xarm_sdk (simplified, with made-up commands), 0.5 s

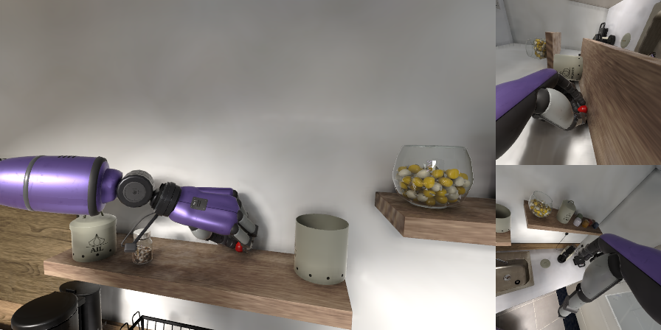R 663 4 1768, 0 0 -100, 100 0 0, 168, tips 26 -19 216, 37 182 218, 7 183 219, -22 184 213, -49 181 180. L 761 747 1398, 66 34 -67, -59 78 -20, 16, tips 26 -60 217, 41 -107 219, 11 -98 219, -17 -72 107, -38 -71 96. Camera 396 86 1716, 51 85 -10, 86 -51 1
right.set_servo_cartesian([663.1, 4.3, 1768.0, -180.0, 0.1, 89.9])
right.set_gripper_position(850)
right.move_thumb(26.2, -18.5, 216.2)
right.move_index(36.9, 182.4, 218.3)
right.move_middle(7.0, 183.1, 219.3)
right.move_ring(-21.9, 183.8, 212.8)
right.move_little(-49.1, 180.7, 180.0)
left.set_servo_cartesian([761.4, 746.9, 1398.5, -163.6, 45.9, -130.8])
left.set_gripper_position(83)
left.move_thumb(26.0, -59.8, 217.0)
left.move_index(41.1, -107.0, 219.4)
left.move_middle(11.0, -97.8, 218.6)
left.move_ring(-17.1, -72.1, 106.7)
left.move_little(-37.8, -70.5, 96.4)

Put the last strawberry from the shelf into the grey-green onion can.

right.set_servo_cartesian([663.4, 4.5, 1767.9, -180.0, 0.0, 90.0])
right.move_thumb(26.1, -18.5, 216.2)
left.set_servo_cartesian([758.7, 743.1, 1417.4, -163.9, 44.7, -129.3])
left.set_gripper_position(68)
left.move_thumb(26.0, -61.9, 216.5)
left.move_index(41.0, -106.0, 218.5)
left.move_middle(11.0, -97.0, 218.2)
left.move_ring(-17.3, -72.6, 106.5)
left.move_little(-37.3, -70.5, 96.0)
